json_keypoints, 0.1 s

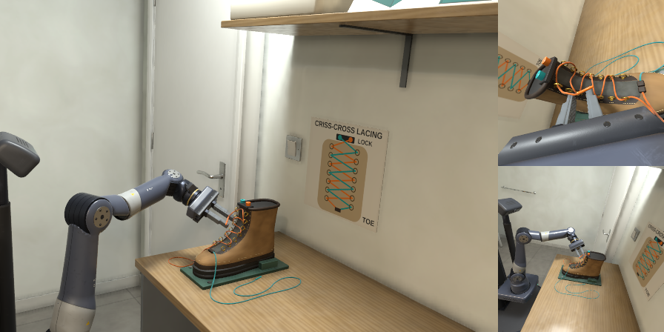R 561 27 155, 55 -71 -43, -81 -34 -48, 22. Base. Camera -205 -1167 642, 56 80 -21, 83 -56 6
{"arm": {"points": [494.4, 112.8, 206.4, 577.8, 34.3, 165.2, 544.1, 20.0, 145.3]}, "base": [0.0, 0.0, 0.000]}

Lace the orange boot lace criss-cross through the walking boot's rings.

{"arm": {"points": [486.0, 101.0, 220.9, 572.2, 25.9, 179.1, 540.1, 13.6, 155.6]}}
